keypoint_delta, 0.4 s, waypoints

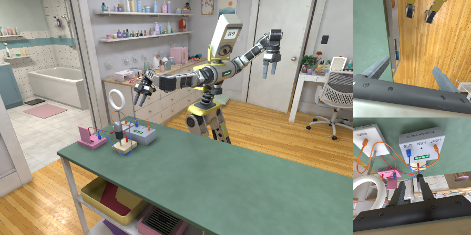R -251 467 1229, -35 78 -52, 87 7 -49, 36. L 524 287 1196, 0 100 0, 69 0 72, 110. Base. Camera 1485, -1 42 91, 100 2 0

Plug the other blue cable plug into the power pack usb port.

R498504517508501492507493491 L499500500 B500500500
